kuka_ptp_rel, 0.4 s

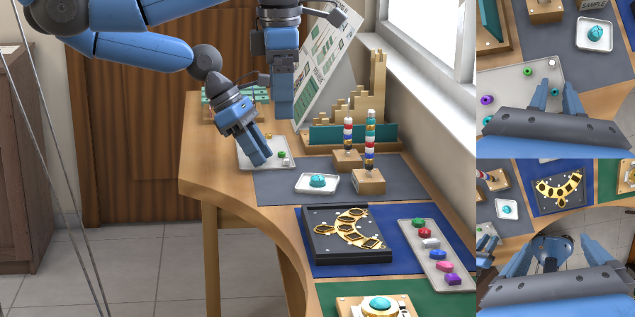R joints -24 30 76 0 -105 -172, 566 -2 228, 1 1 -100, 28 -96 0, 94. L joints 16 -10 85 16 -46 151, 462 282 26, 53 -5 -84, -9 -100 0, 30. Torso joints 831. Base. Camera 804 -1115 553, -25 90 -35, 97 26 -3

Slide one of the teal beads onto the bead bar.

L: PTP_REL {A1 0.04, A2 0.02, A3 -0.06, A4 0.10, A5 0.06, A6 -0.12}
L: GRIP(0.4)
